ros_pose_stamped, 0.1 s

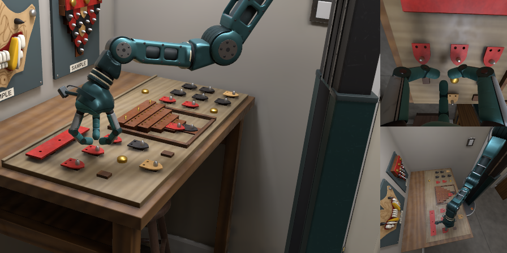R 539 194 69, -1 0 -100, -77 -64 1, 19, tips 0 -17 136, 16 9 136, -15 9 137. Base. Camera 329 1295 601, -2 -92 -39, -100 -1 7
pose: {position: {x: 0.5395, y: 0.1941, z: 0.0685}, orientation: {x: 0.904, y: -0.427, z: -0.004, w: 0.004}}
gripper: {position: 0.0186}
thumb: {thumb_x: 0.0000, thumb_y: -0.0171, thumb_z: 0.1364}
index: {index_x: 0.0156, index_y: 0.0090, index_z: 0.1363}
middle: {middle_x: -0.0153, middle_y: 0.0088, middle_z: 0.1366}
base: {forward: 0.0000, left: 0.0000, turn_left: 0.000}

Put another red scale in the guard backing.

pose: {position: {x: 0.5638, y: 0.2224, z: 0.0633}, orientation: {x: 0.906, y: -0.423, z: -0.001, w: -0.001}}
gripper: {position: 0.0187}
thumb: {thumb_x: 0.0000, thumb_y: -0.0179, thumb_z: 0.1356}
index: {index_x: 0.0149, index_y: 0.0089, index_z: 0.1357}
middle: {middle_x: -0.0148, middle_y: 0.0088, middle_z: 0.1358}
base: {forward: 0.0000, left: 0.0000, turn_left: 0.001}
